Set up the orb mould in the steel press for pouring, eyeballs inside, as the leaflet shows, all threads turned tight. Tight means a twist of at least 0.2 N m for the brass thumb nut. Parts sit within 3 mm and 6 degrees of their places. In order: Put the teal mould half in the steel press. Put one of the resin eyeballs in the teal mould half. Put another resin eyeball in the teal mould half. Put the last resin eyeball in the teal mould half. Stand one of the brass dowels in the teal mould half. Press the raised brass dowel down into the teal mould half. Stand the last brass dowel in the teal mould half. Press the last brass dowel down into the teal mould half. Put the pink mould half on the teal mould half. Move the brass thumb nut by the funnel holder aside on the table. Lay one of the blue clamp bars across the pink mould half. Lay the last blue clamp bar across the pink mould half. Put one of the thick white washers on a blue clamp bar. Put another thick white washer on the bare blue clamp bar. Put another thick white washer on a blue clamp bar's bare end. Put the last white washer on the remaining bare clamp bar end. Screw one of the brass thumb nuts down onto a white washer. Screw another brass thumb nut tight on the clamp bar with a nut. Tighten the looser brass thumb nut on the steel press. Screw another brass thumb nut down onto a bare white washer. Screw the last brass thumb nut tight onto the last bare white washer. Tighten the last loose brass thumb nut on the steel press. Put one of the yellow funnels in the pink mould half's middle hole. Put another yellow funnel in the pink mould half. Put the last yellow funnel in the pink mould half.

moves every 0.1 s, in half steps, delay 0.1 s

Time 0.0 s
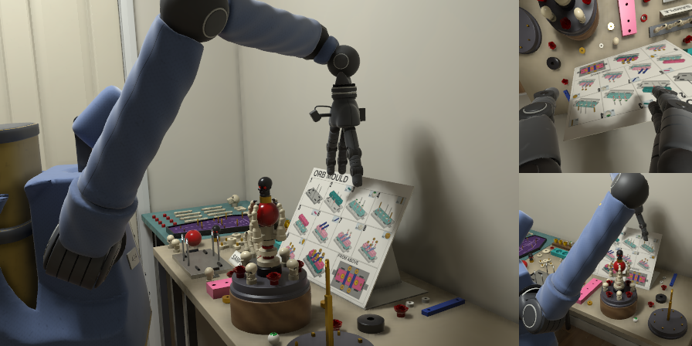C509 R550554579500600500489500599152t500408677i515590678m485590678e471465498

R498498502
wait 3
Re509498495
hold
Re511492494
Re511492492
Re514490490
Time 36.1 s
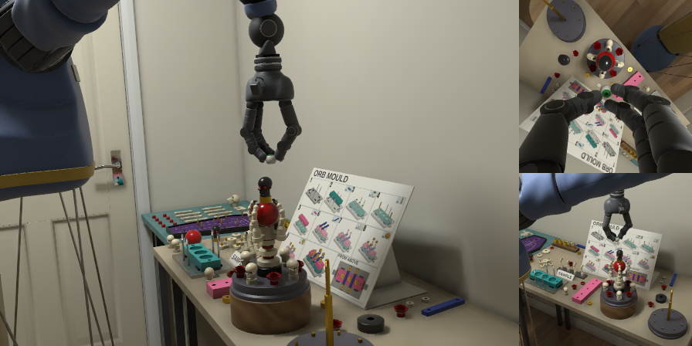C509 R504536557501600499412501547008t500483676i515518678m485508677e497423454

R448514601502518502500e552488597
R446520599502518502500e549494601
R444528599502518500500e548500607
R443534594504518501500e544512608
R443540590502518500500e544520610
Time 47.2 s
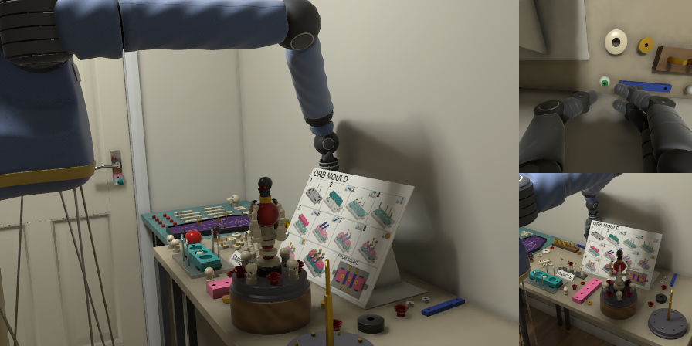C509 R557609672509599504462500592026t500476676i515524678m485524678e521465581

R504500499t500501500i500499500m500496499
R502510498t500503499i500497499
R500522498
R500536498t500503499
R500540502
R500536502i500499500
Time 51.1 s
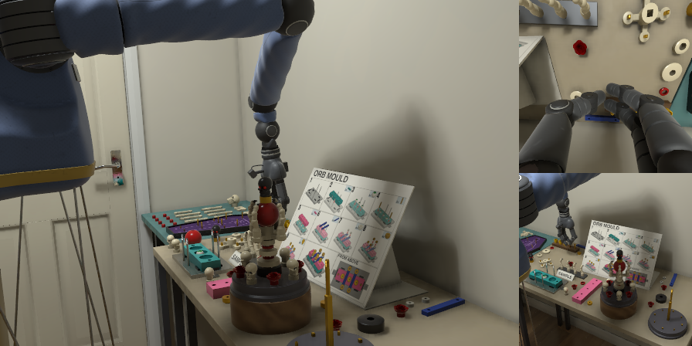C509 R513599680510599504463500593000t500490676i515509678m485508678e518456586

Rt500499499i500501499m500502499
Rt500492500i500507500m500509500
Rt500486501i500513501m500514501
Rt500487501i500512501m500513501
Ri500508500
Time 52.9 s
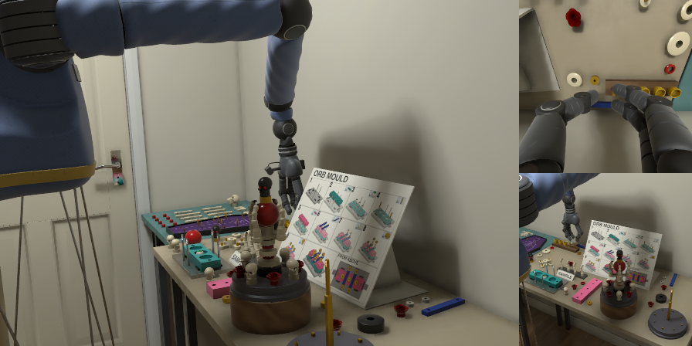C509 R528599687509599503468500595021t500478676i515521678m485521678e517458590

R566526482502506498500
R565526470500506500500
R559524459500508500500
R550520451502508498500
R540516450502508498500e516514462
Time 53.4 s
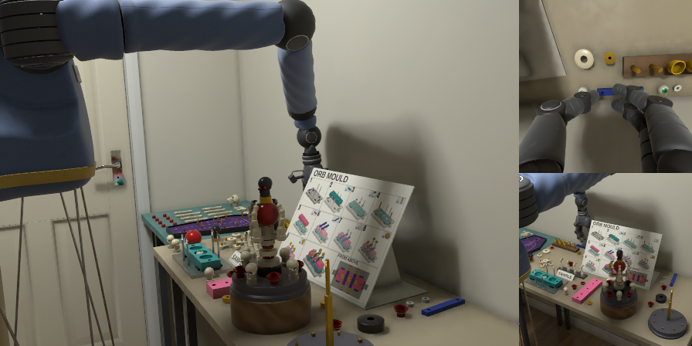C509 R546606681509600503475499597021t500478677i515521678m485521679e519465586

R529512454500506500500e512508474
R519508469
R507510481500502500500
hold
hold
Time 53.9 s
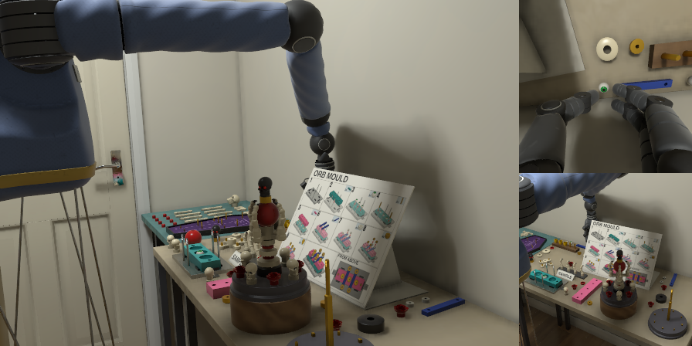C509 R554610671509599504479498598021t500478677i515521678m485521679e522467577

hold
hold
R500498500
hold
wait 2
R498506500
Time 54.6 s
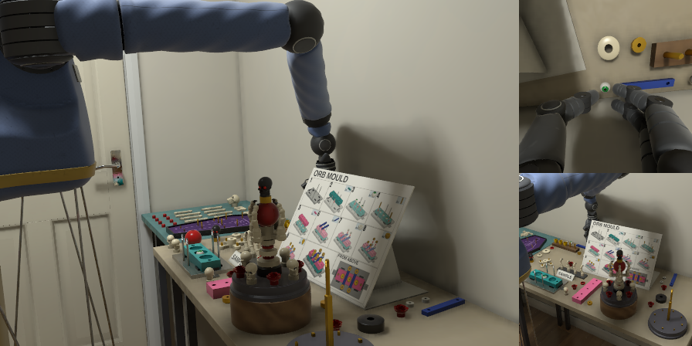C509 R554610671509599504479498598021t500478677i515521678m485521679e522467577

R498516500
R498530500
R498538500
R496536499
R498526502
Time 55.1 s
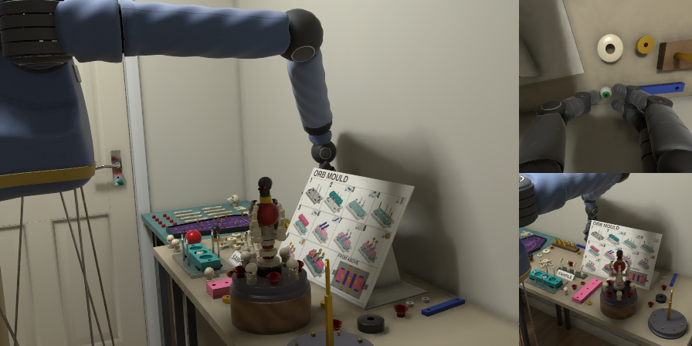C509 R554618670509599504479498598021t500478677i515521678m485521679e521473579

R496516501
R496510501
hold
hold
Rt500504500i500496500m500495500
Rt500505500i500495500m500494500
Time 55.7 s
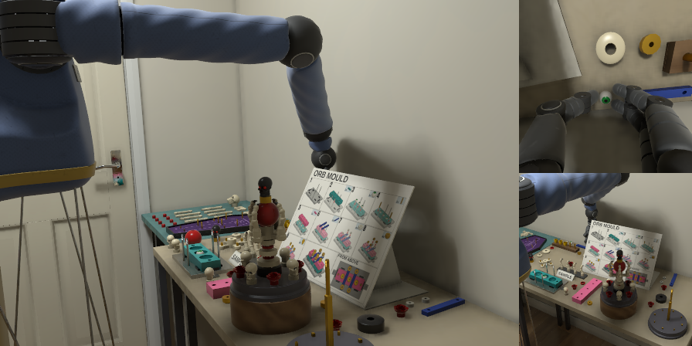C509 R554621671509599504479498598021t500478677i515521678m485521679e521475579

Rt500505500m500494499
Rt500502500i500495500m500497499
Rt500499500i500495500m500499499
Rt500499500i500495500
Ri500495500
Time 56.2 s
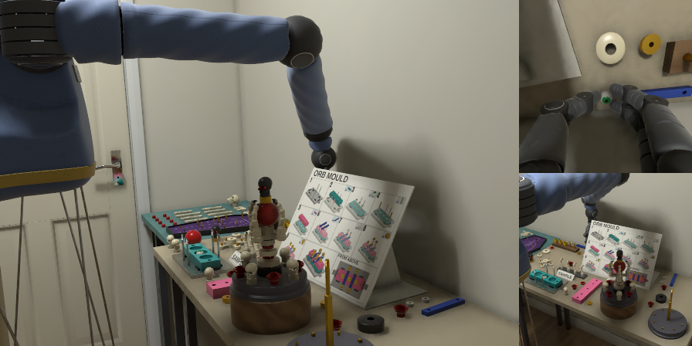C509 R554621670509599504479498598013t500481677i515515678m485518679e521475579

Ri500495500
Ri500495500
Rt500503499i500500499m500498499
Rt500505498i500500499m500496499
hold
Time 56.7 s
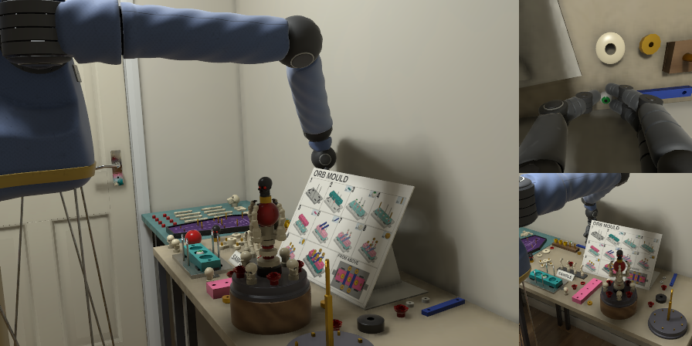C509 R554621671509599504479498598011t500480677i515509678m485518678e521475579

Ri500499500
hold
hold
R498490500m500495498
R498482502
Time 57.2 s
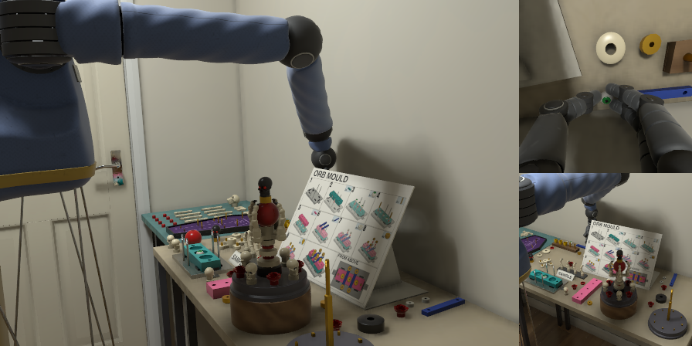C509 R554621670509599504479498598009t500482676i515509678m485518678e521475579

R495468503e499480506
R489458508
R469452528500498500500
R445456544500496500500
R419460550500496500500
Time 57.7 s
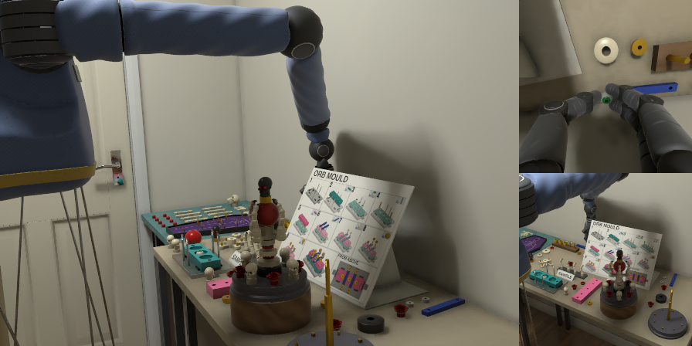C509 R551613673509599504479498598009t500482676i515509677m485517678e521469579

R402464542498496500500e489478533
R393466526500496500500e491476521
R389464511500496500500e497476508
R390468493500496502500e500484498
R391466485500496502500e501480496
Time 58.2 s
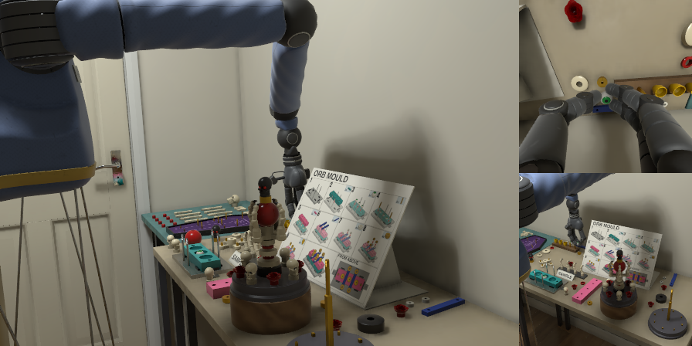C509 R527604681510599505475498597009t500482676i515509677m485517678e519462584

R391472475500496502500e501484494
R393468471500496502500e501478492
R392470463500496502500
R395470459500496502500
R398472454498494502500e501486494
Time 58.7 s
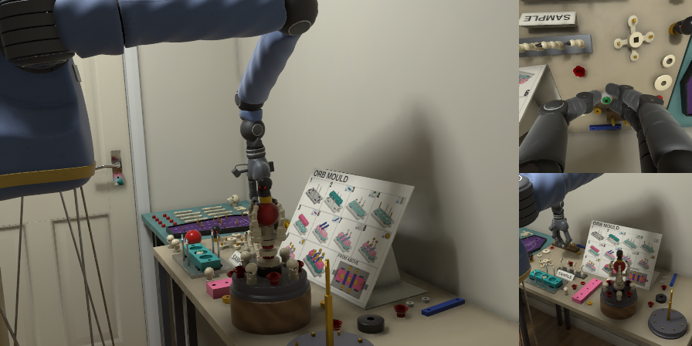C509 R498596675510599506472497596009t500482676i515509678m485517678e520455582

R401476448e501488496
R401478444498496502500e504488490
R405482437499496504500e502492490
R414486430500496502500e504494484
R425492424498496502500e507500481
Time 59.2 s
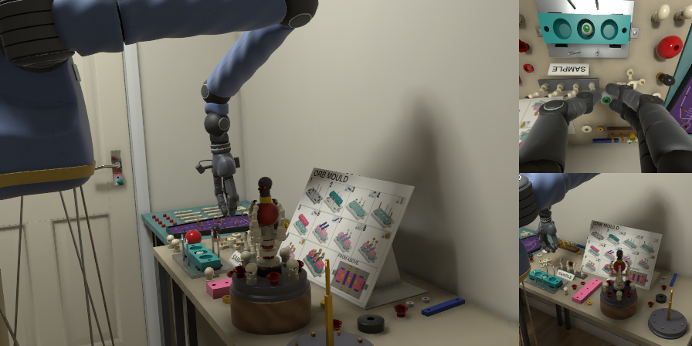C509 R472590660509599506468497595009t500482676i515509678m485517678e520451580

R440502420498496502500e510508475
R452514416498496502500e513516468
R468530418500496502500e517526458
R481542424500496502500e517540454
R492550444
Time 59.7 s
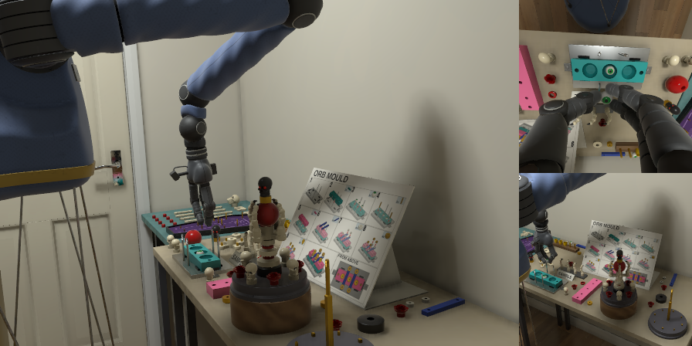C509 R458593639508599507464496593009t500482676i515509678m485517678e522454574

R496554461498498500500
R499542484498498500500
R499526496
R498512500
R496502499
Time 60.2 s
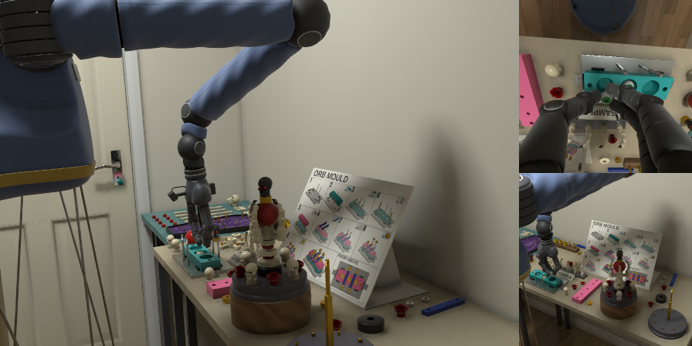C509 R457605630507600506462497593009t500482676i515509677m485517678e525464568

hold
hold
hold
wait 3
R496504501498500502500
R496510501495500505500
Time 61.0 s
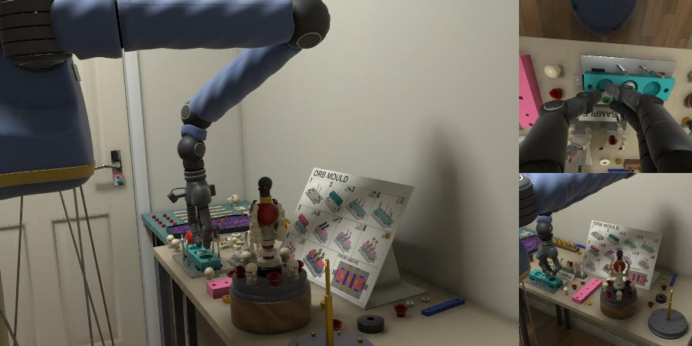C509 R457605629507600506462497593009t500482676i515509677m485517678e525465568

R496518501493500509500
R498524502490500511500e503516494
R498524502
R498520502497500504500
R496514499
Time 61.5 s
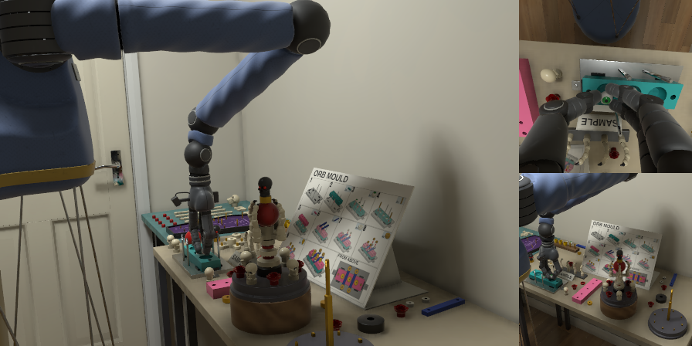C509 R457611629500600500462500593009t500482676i515509677m485517678e525470568

R498506500
hold
R498500502
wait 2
Rt500501500m500498499
Rt500501500m500500501
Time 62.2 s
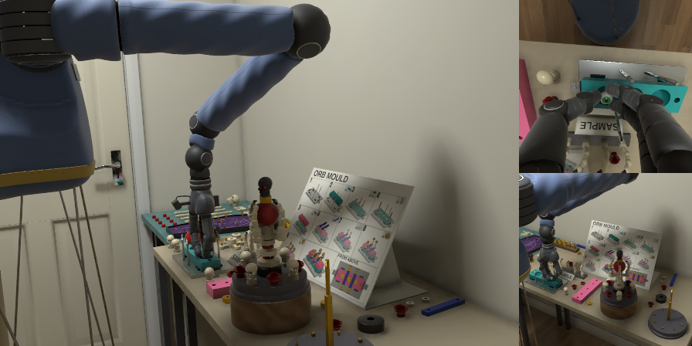C509 R457613629500600500462500593009t500482676i515509677m485517678e525471568

Rt500498500i500502500m500502500
Rt500497500i500503500m500503500
Rt500496500i500505500m500504500
Rt500492500i500511500m500507500
Rt500491500i500512500m500508500
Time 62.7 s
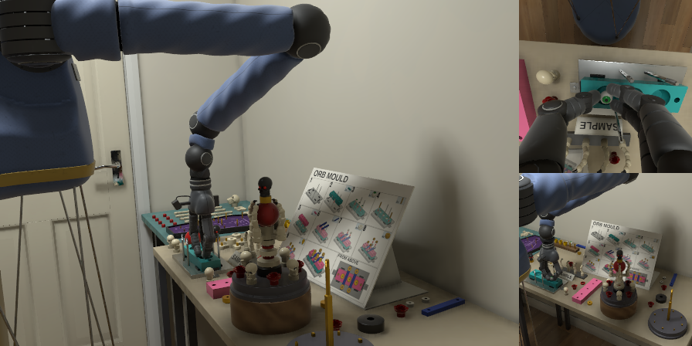C509 R457613629500600500462500593013t500480676i515511677m485519678e525471568

Rt500491501m500508501
Rt500494501
Rt500500501i500502501m500501501
Rt500501500i500499500m500499500
Ri500499500
Rt500502500
R498496502m500498500
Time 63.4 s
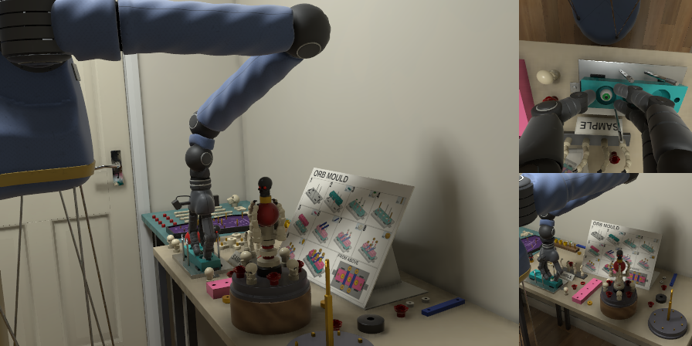C509 R457613629500600500462500593029t500472676i515522678m485526678e525470568

hold
R498496502
Rt500501500m500499500
Ri500501500
Rt500501500
R498490500
R498478500
R500456502
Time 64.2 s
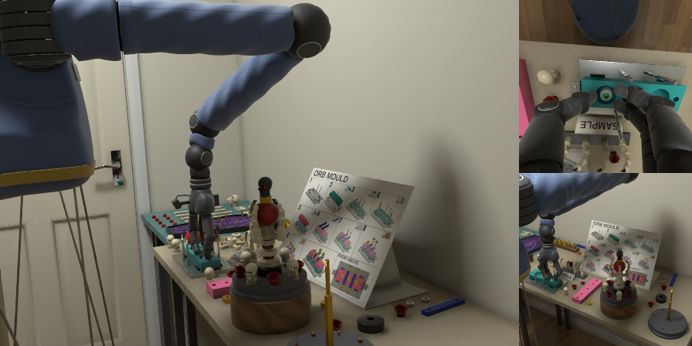C509 R457611629500600500462500593026t500475676i515523678m485524678e525469567

R501430504500502498500e502444490
R508418513e499430492
R520424527500502500500e500436486
R535442546502504500500e498454490
R553462565e499470496
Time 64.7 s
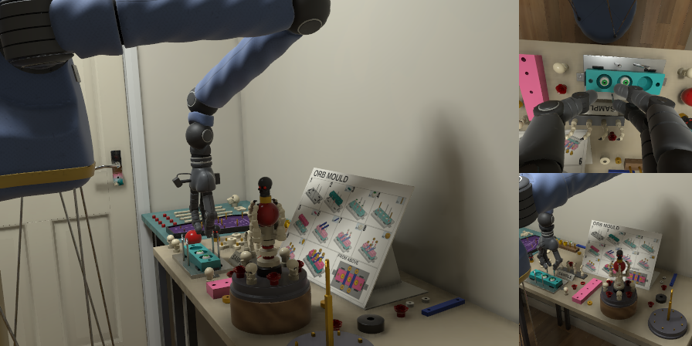C509 R459595632500600501464499593026t500475676i515523678m485524678e525456566

R565480577502504500500e497484504
R572490584502504498500e496492514
R574498586502504498500e495502521
R571504588502504498500e494508527
R573506588504506499500e494514527
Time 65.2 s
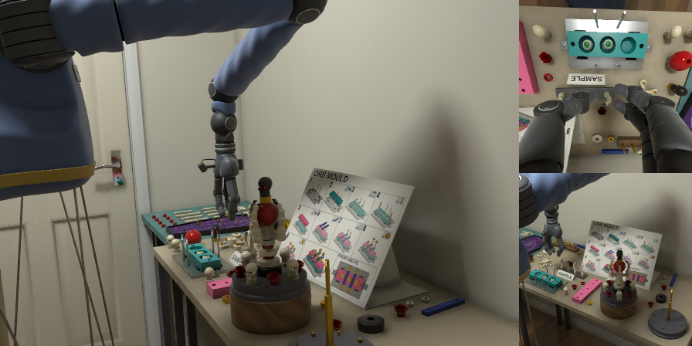C509 R477590652501600502467498594026t500475676i515523678m485524678e523451569

R572510586505506497500e491516535
R572512584505504497500e490518537
R572514586505504497500e487526545
R572514584504504499500e485524546
R570516584504504499500
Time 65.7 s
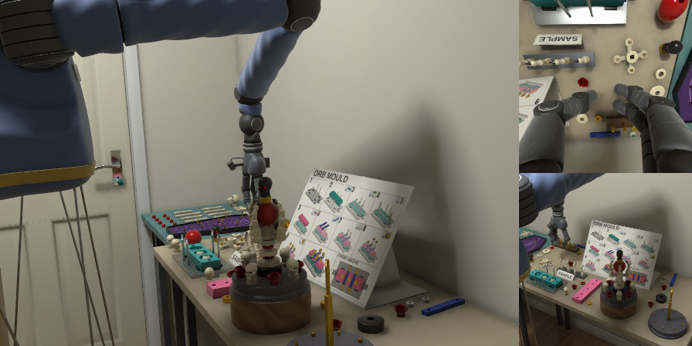C509 R497593675501600505471496596026t500475676i515523678m485524678e520455580

R572516584505504497500
R572518584505504497500
R572520584503506496500e471532566
R570520584503506496500e464534573
R568522585505504497500e462540573
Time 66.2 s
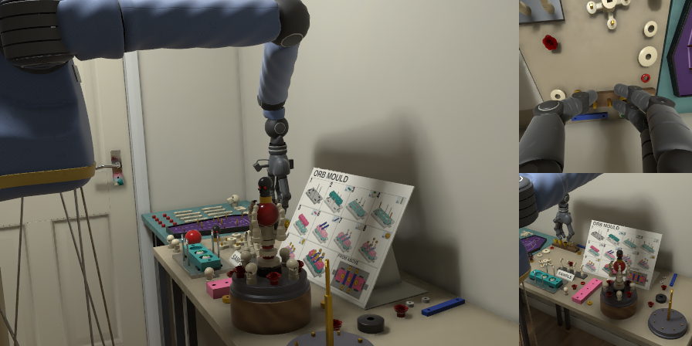C509 R519598699502600507476494597026t500475676i515523678m485524678e513463599

R567528579505504497500e460552575
R560528570505504495500e457552568
R544532555e458552562
R527534535503502496500e467548545
R512530516e478536525
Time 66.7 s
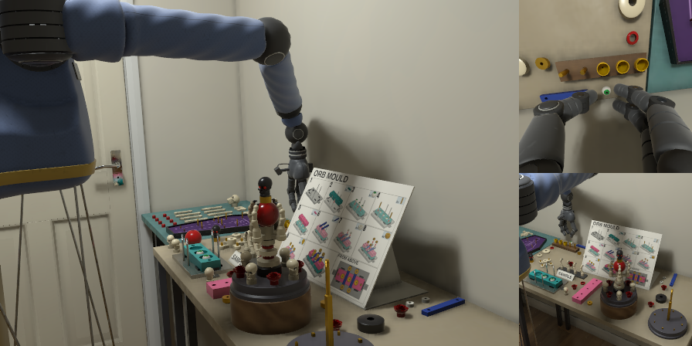C509 R534605716503600509479492597026t500475676i515523678m485524678e504472613

R503516505e488522512
hold
hold
hold
hold
